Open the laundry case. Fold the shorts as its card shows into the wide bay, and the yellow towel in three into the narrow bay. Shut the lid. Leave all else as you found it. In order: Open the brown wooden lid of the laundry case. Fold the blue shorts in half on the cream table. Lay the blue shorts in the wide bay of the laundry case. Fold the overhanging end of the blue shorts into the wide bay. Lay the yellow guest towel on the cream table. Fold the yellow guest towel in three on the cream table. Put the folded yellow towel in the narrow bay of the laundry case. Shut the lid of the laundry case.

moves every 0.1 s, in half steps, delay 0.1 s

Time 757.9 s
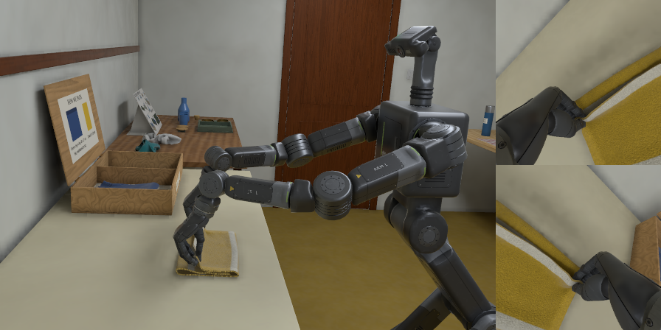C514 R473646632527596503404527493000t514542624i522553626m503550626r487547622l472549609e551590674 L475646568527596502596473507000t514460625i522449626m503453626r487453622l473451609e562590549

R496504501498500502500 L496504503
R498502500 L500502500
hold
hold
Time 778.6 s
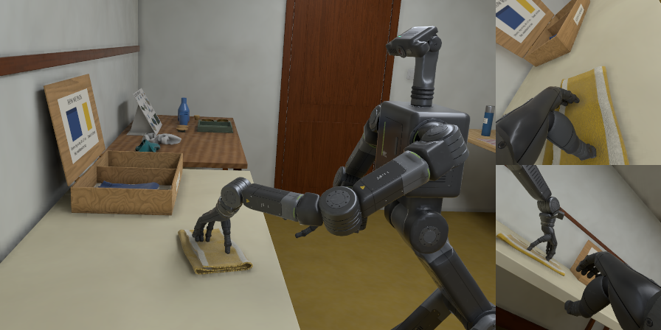C514 R549646642419558494442419496062t515508624i521585625m504585625r488585622l472588609e608628724 L488651607499600501566501425095t516508623i521403626m504394626r488393621l473397603e567600546

Lt500499500i500503501
hold
Li500504501
Lm500499500
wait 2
Li500503501
L502502500498496498500
L503502504498490498500i500502500
L503502506500486498500
L505502507500486500500i500500499
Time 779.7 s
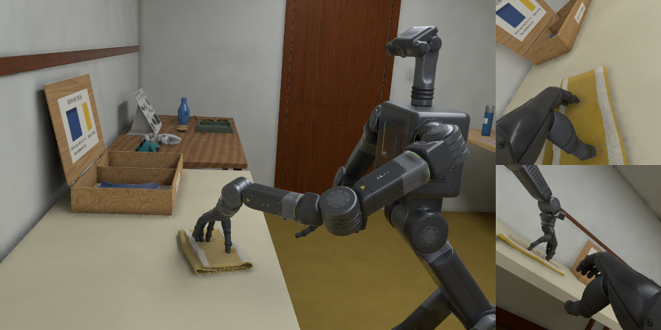C514 R549646642419558494442419496062t515508624i521585625m504585625r488585622l472588609e608628724 L488651608500600500569500427094t515508623i521404627m504394626r488393621l472397603e568600546

L505502507500486500500
L503502508498486500500m499498499
L503502508498484498500i500502501
L503502508500484498500i500502501
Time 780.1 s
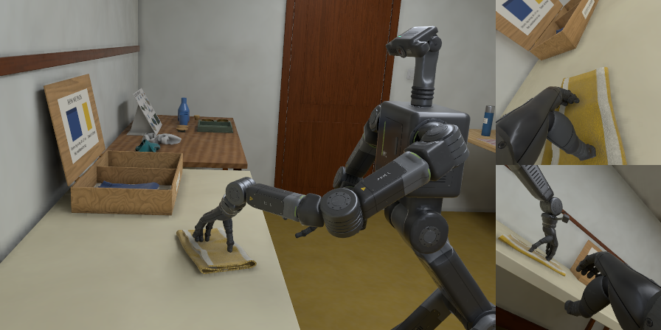C514 R549646642419558494442419496062t515508624i521585625m504585625r488585622l472588609e608628724 L488651609499600500576501435094t515508623i521403626m504394625r488393621l472397603e568601546

L503502508500486498500t501500500i500503501
L505502507500486500500
L505502507500486500500t502500500
L505502507500484498500i500501500m500498500
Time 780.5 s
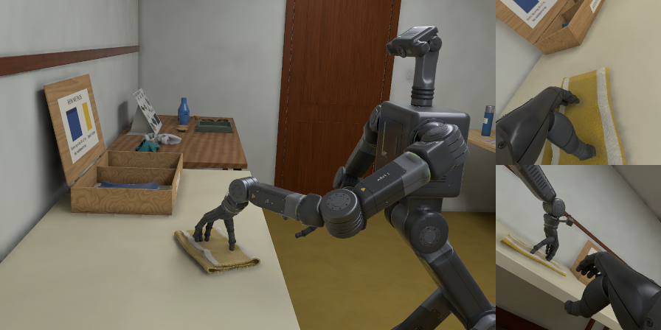C514 R549646642419558494442419496062t515508624i521585625m504585625r488585622l472588609e608628724 L489651611499600500582501443094t515508623i520404626m504394625r488393621l472397603e569602547

L503500510498486498500
L503502510498486498500i501501500
L505502507500486500500m500499500
L505502507500484500500
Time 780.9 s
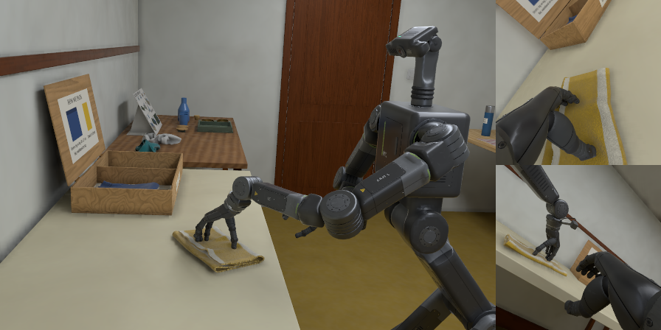C514 R549646642419558494442419496062t515508624i521585625m504585625r488585622l472588609e608628724 L489651613500600500587500451094t516508623i520404626m504393625r488393621l472397603e569603548

L505502505500484498500
L503502508500486498500
L503502508500486498500
L505502507500486498500
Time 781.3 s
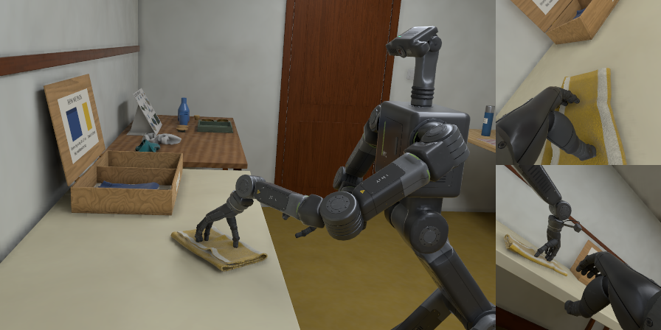C514 R549646642419558494442419496062t515508624i521585625m504585625r488585622l472588609e608628724 L490651614500600500592500460094t516508623i521404626m504393625r488393621l472397603e569604550

L505502507500484500500i500502501
L505502507498484500500
L505502507498486498500
L503502508500486498500
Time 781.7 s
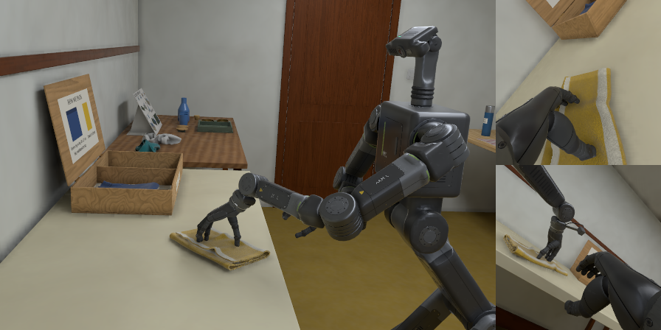C514 R549646642419558494442419496062t515508624i521585625m504585625r488585622l472588609e608628724 L490651616499600500596500471094t516508623i520405627m504393625r488393621l472397603e569605552

L503502506500490498500i501501500m499500501
hold
L502502500500498498500i501500500
Lt501500500i501500500
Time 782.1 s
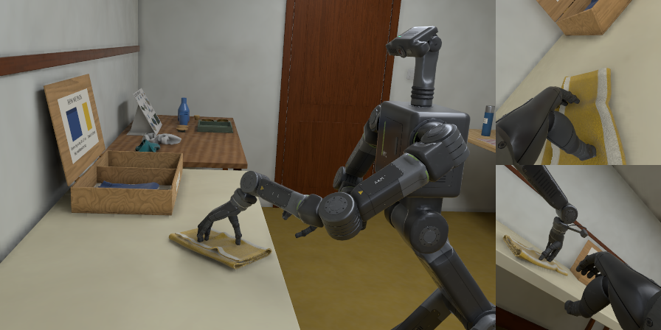C514 R549646642419558494442419496062t515508624i521585625m504585625r488585622l472588609e608628724 L491651617500600500597500476094t516508623i521404627m504393626r488393621l472397603e569605553

Lt500501500i501500500
Lt500501500i501500500m500501500
Lt501500500i501500500
Lt500499500m500501499
hold
Li500499500
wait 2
Lm500501501
hold
Lm500502501
Li500499499
Li500498499
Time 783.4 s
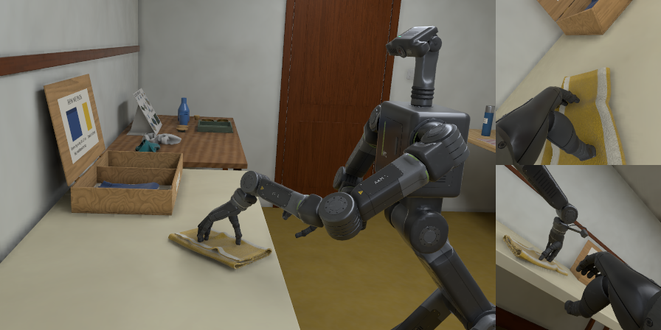C514 R549646642419558494442419496062t515508624i521585625m504585625r488585622l472588609e608628724 L491651617500600500597500476095t516508623i521403626m504393625r488393621l472397603e569606553

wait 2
Li499500500
Li500501500
L502492498500504500500m500502500
L502472498500510500500i500502501
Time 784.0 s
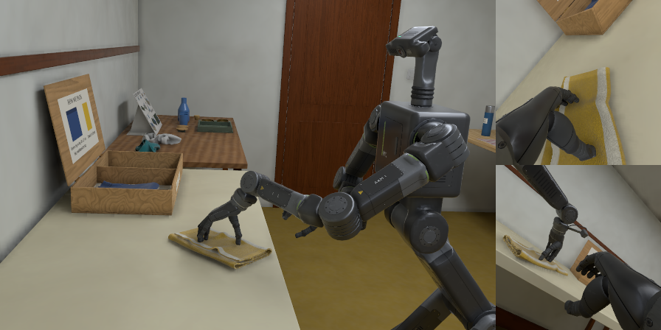C514 R549646642419558494442419496062t515508624i521585625m504585625r488585622l472588609e608628724 L491651617500600500597500475095t516508623i521402626m504394625r488393621l472397603e569605553

L503462496500516500500t500500501i500503501
L509468489502518500500t500503501i500496500
L516484484502518498500i500492498m500499500
L517492479500520500500t500503500i500492498
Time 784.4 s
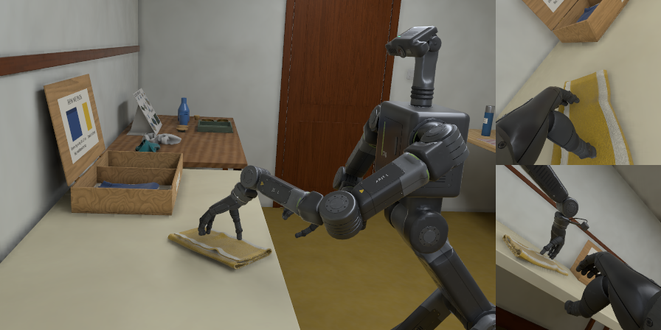C514 R548646642419558494442419496062t515508624i521585625m504585625r488585622l472588609e608628724 L493645615500600500593500464096t515510624i521398626m504395625r488393621l472397603e569603548

L517494479500520500500i500496499
L519496479500520500500
L520496481500520500500t500501500
L520496481500520500500
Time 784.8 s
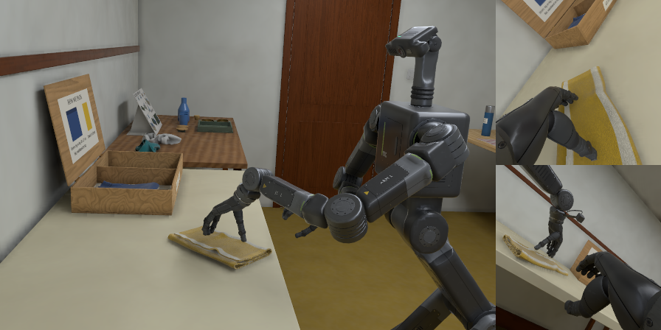C514 R548646642419558494442419496062t515508624i521585625m504585625r488585622l472588609e608628724 L496645611500600500587500451096t515512623i521395624m504394625r488393621l472397603e571603542

L517494479502520500500
L517496479502518498500
L514496484500516498500
L509498491500508500500
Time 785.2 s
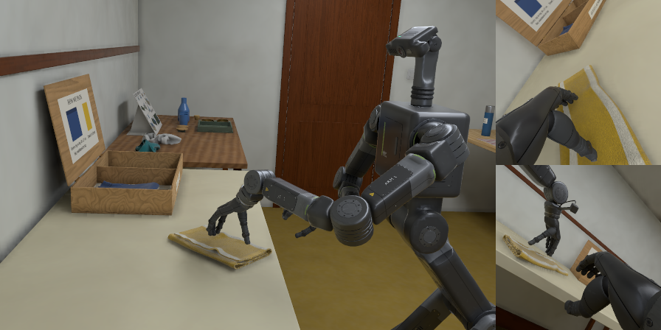C514 R549646642419558494442419496062t515508624i521585625m504585625r488585622l472588609e608628724 L500644607501600500580499440096t515513623i521395624m504394625r488393621l472397603e573602537

hold
hold
L500498500
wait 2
L500504502500502500500
L500510502500506500500
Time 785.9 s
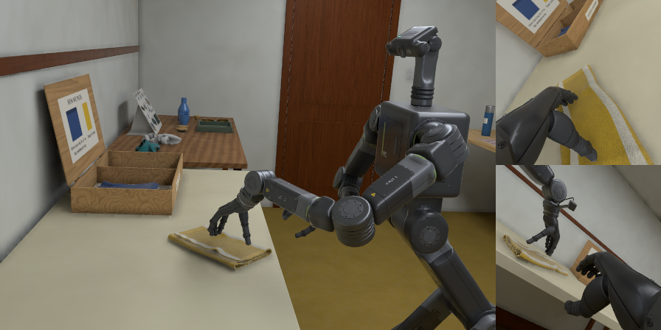C514 R548646642419558494442419496062t515508624i521585625m504585625r488585622l472588609e608628724 L500644607500600500579500439096t515512623i521395624m504394625r488393621l472397603e574602536

L500516502500508500500
L499516504500506500500
L499514504500506500500
L501512504500506500500
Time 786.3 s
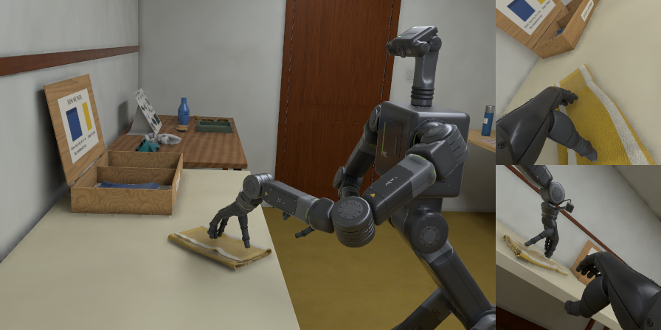C514 R548646642419558494442419496062t515508624i521585625m504585625r488585622l472588609e608628724 L500647607500600500576500435096t515512623i521395624m504394625r488393621l472397603e574603537

L500508502
hold
hold
hold
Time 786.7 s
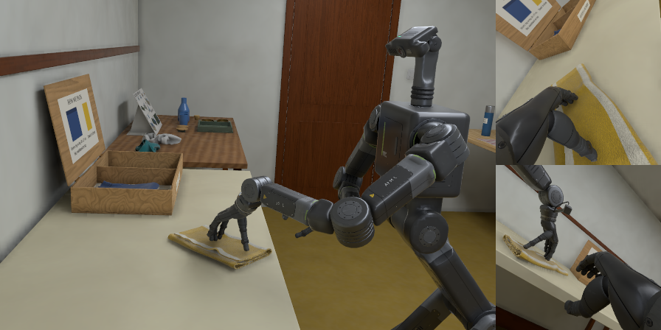C514 R548646642419558494442419496062t515508624i521585625m504585625r488585622l472588609e608628724 L500649608501600500575500433096t515512623i521395624m504394625r488393621l472397603e574604538

hold
L502498498498502502500
L502500498
L502502500
hold
L502502500
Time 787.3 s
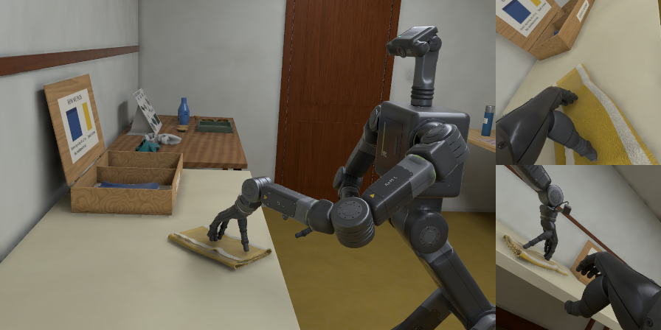C514 R549646642419558494442419496062t515508624i521585625m504585625r488585622l472588609e608628724 L500650607500600499574500433096t515512623i521395624m504394625r488393621l472397603e574604538

L500502500
L500502500
L500502500
L502502500
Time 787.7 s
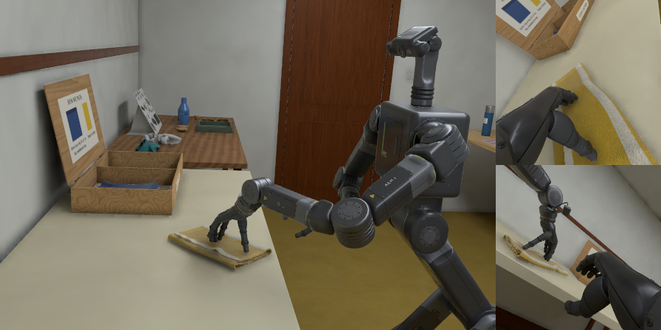C514 R548646642419558494442419496062t515508624i521585625m504585625r488585622l472588609e608628724 L500650608500600499574500433096t515512623i521395624m504394625r488393621l472397603e574604538

L502502500
L502502500
hold
L500502500
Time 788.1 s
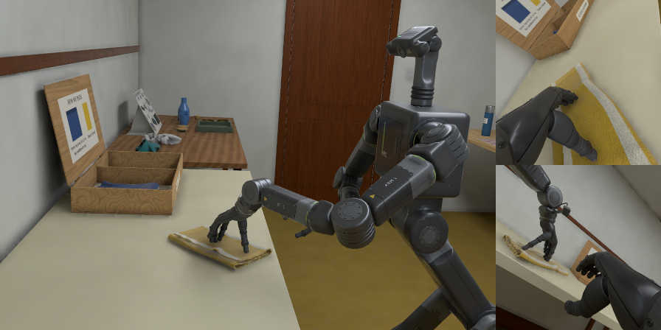C514 R549646642419558494442419496062t515508624i521585625m504585625r488585622l472588609e608628724 L500651608499600499574500433096t515512623i521394624m504394625r488393621l472397603e574604538

hold
hold
L502500498m500499500
L502502498
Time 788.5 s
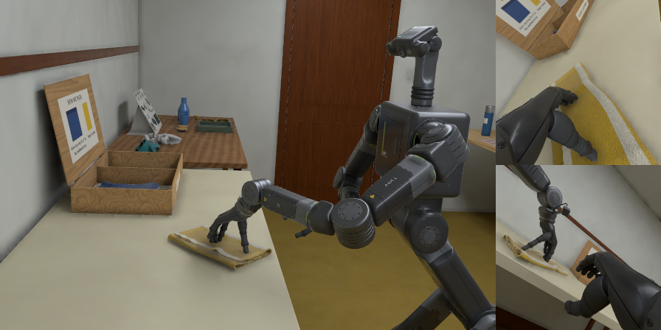C514 R549646642419558494442419496062t515508624i521585625m504585625r488585622l472588609e608628724 L500651608499600499574500433096t515513623i521394624m504394625r488393621l472397603e574604538

hold
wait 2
Lt499499500
hold
Li501500500
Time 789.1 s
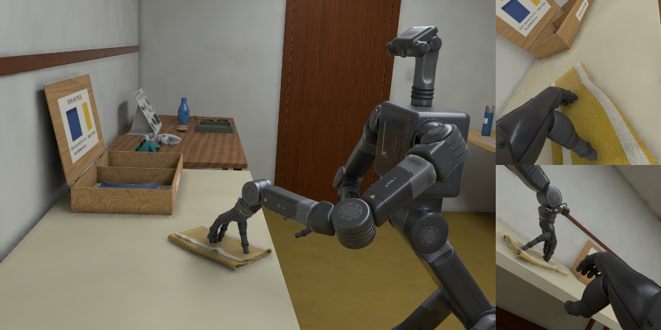C514 R549646642419558494442419496062t515508624i521585625m504585625r488585622l472588609e608628724 L500651607499600500574500433096t515512623i521394624m504393625r488393621l472397603e574604538

hold
hold
hold
L502500502500496500500t501500500m500501500
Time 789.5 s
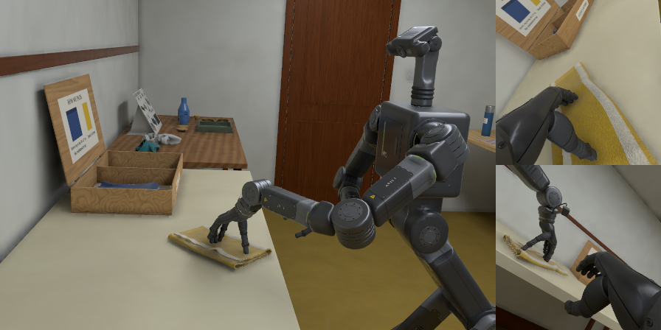C514 R549646642419558494442419496062t515508624i521585625m504585625r488585622l472588609e608628724 L500651607499600500574500433096t515512623i521394624m504393625r488393621l472397603e574604538

L507500505500492500500i500501500
L511502509500488498500
L513502510502486498500
L512500511502486498500
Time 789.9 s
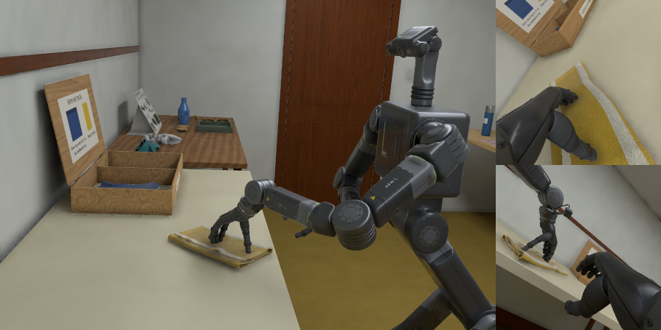C514 R549646642419558494442419496062t515508624i521585625m504585625r488585622l472588609e608628724 L501651609500600500579500439096t515512623i521394624m504393625r488393621l472397603e575606538

L511500509500488500500i500501500
L512502511500488500500i500503501m500501501
L512502511500486498500i500504501
L512500513500486498500t501499500i499505502
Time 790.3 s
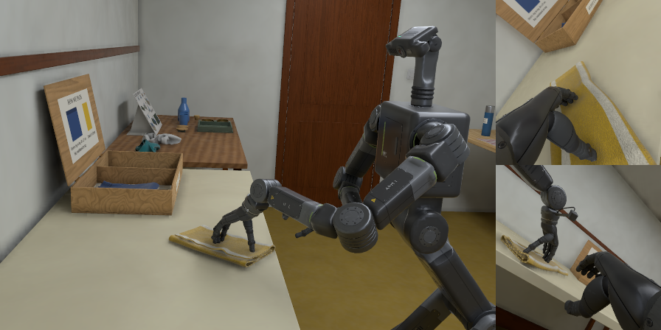C514 R549646642419558494442419496062t515508624i521585625m504585625r488585622l472588609e608628724 L503651611500600501584500446096t515512623i521396624m504393625r488393621l472397603e576608539

L512502513500486500500i499506502
L512502515500488500500t502498500i500506502
L514502514500488498500i500506501
L514502516500486498500t501497500
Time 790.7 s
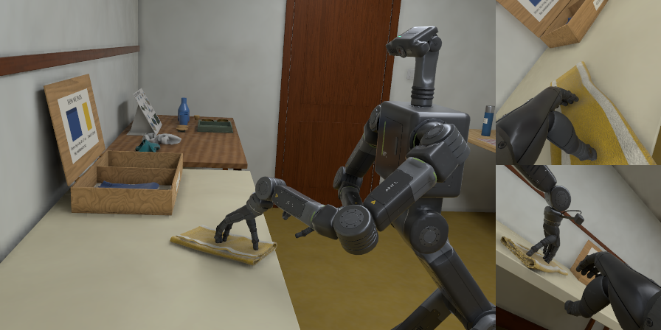C514 R549646642419558494442419496062t515508624i521585625m504585625r488585622l472588609e608628724 L506651613500600501589501455096t516511623i520400626m504394626r488393621l472397603e577610541

L514502516500486498500t501498501i500504501m501500500
L512502516498486498500t501497501i501504501
L513502518498488498500
L513502520500488498500t501499500i501504501
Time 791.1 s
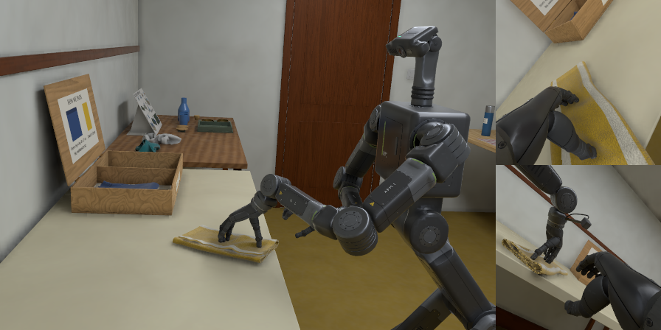C514 R549646642419558494442419496062t515508624i521585625m504585625r488585622l472588609e608628724 L508651617500600500593500464095t516508623i521402626m504395626r488393621l472397603e577612544

L513502518500486500500m500499500
L511502519500486500500
L511502519500488498500
L511502521500488498500
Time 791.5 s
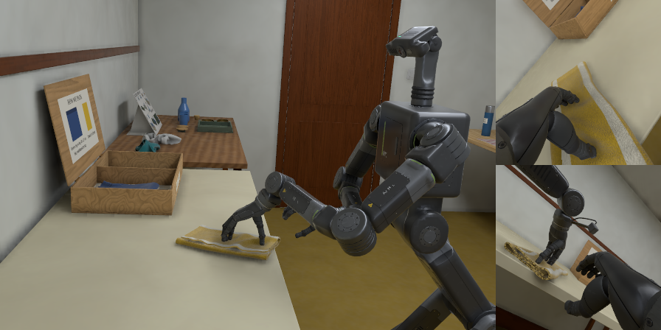C514 R549646642419558494442419496062t515508624i521585625m504585625r488585622l472588609e608628724 L510651620500600500596500473095t516509623i521402626m504394626r488393621l472397603e577614548

L511502521500488498500m500498500
L511502521500486498500m500498499
L509502521500486498500
L508502517500490500500
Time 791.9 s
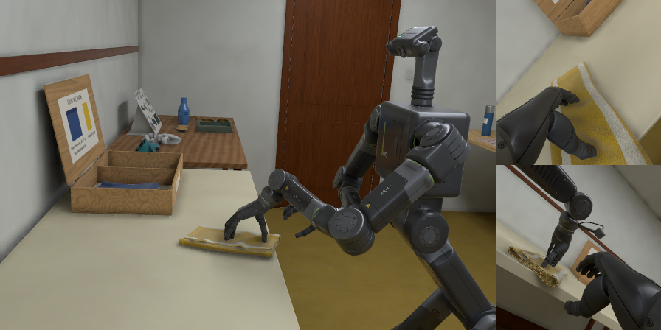C514 R549646642419558494442419496062t515508624i521585625m504585625r488585622l472588609e608628724 L512651624500600500599500483095t516509623i521402626m504394625r488393621l472397603e577615553

hold
L502502502500498498500
Li500503501
Li500503500
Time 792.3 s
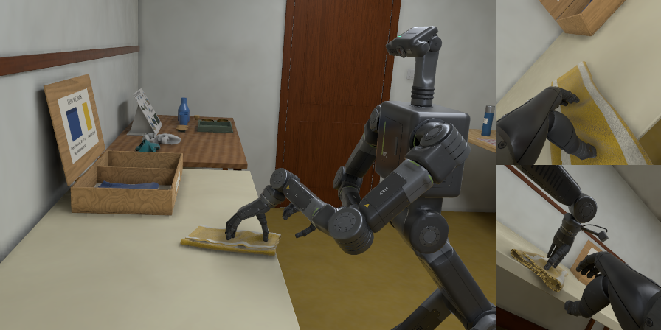C514 R549646642419558494442419496062t515508624i521585625m504585625r488585622l472588609e608628724 L512651625500600500599500486096t516509623i521402626m504393625r488393621l472397603e577616554

hold
Li500502500
Lt500499500
Lm500499501
Li499503501
Li499504501
hold
L500502500i500504501
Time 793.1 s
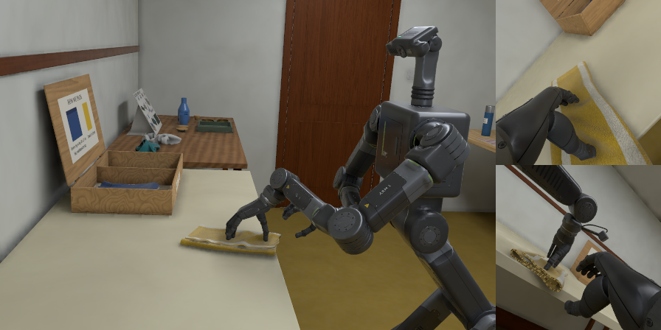C514 R549646642419558494442419496062t515508624i521585625m504585625r488585622l472588609e608628724 L512651626500600500599500486095t515508623i520403626m504394626r488393621l472397603e577616554

hold
hold
Lm500500499
Li500503500
hold
Lt501500500i500502500
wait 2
Lt501499500i500503501
Li500504501
Lm500499501
hold
Lt501499501
hold
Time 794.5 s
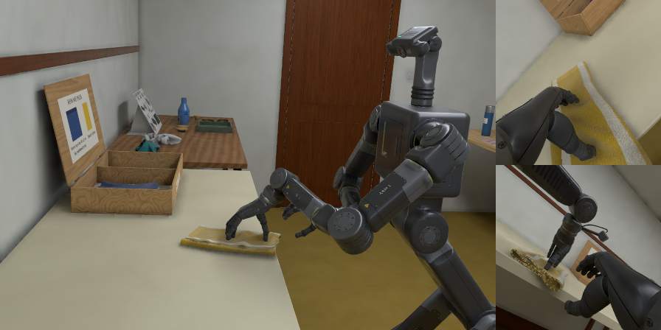C514 R549646642419558494442419496062t515508624i521585625m504585625r488585622l472588609e608628724 L512651626500600500599500486094t516508623i520403626m504394626r488393621l472397603e577616554

Li501504501
Lt501500500
hold
Lm500499499
Lt501500499
hold
Li500503501
Lt502499501
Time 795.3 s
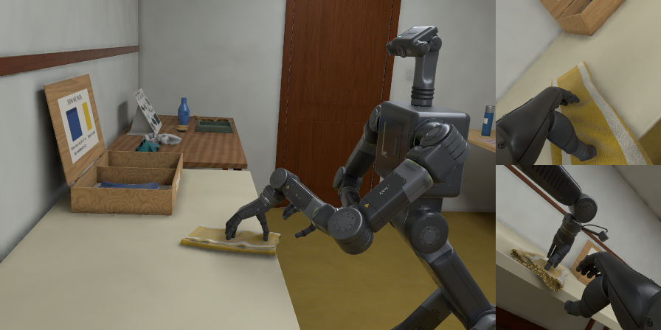C514 R549646642419558494442419496062t515508624i521585625m504585625r488585622l472588609e608628724 L512651625500600500599500486095t516508622i521403627m504394625r488393621l472397603e577616554

Li500502500
hold
Li500501500
L502502502i500501500
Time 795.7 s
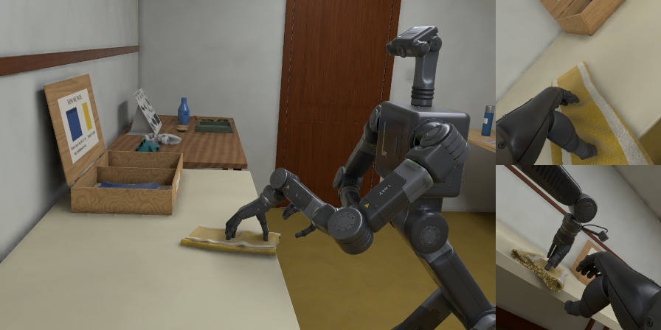C514 R549646642419558494442419496062t515508624i521585625m504585625r488585622l472588609e608628724 L512651625500600500599500486095t517508623i521403626m504394625r488393621l472397603e577616554

L505502507500498500500t500501499
L508502511500494500500
L508500513500494498500m500500501
L508500513500494498500
